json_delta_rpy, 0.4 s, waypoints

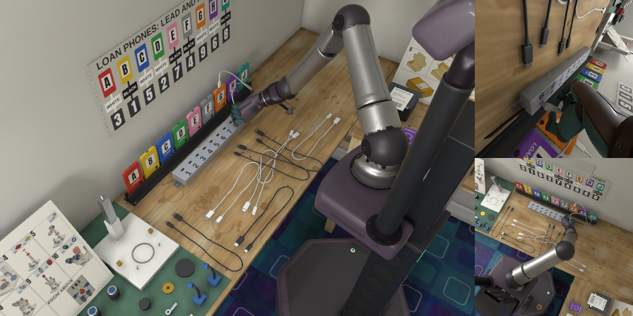R 641 -33 65, 90 0 -44, -16 93 -33, 5, tips 18 32 107, 18 59 107, 7 45 65, -10 43 58, -21 41 52. Base. Camera -175 811 1168, 45 -47 -76, -72 -69 0

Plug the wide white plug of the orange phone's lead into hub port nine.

{"arm": {"position": {"x": -0.3, "y": -0.1, "z": -5.5}, "rotation": {"roll": -0.3, "pitch": -0.8, "yaw": 0.1}, "grip": 0.00, "thumb": {"thumb_x": 0.1, "thumb_y": 3.4, "thumb_z": -1.5}, "index": {"index_x": 1.0, "index_y": -4.3, "index_z": -2.1}, "middle": {"middle_x": 0.0, "middle_y": 0.0, "middle_z": -0.6}, "ring": {"ring_x": -0.2, "ring_y": 0.1, "ring_z": -0.7}, "little": {"little_x": 0.3, "little_y": 0.1, "little_z": -0.3}}}
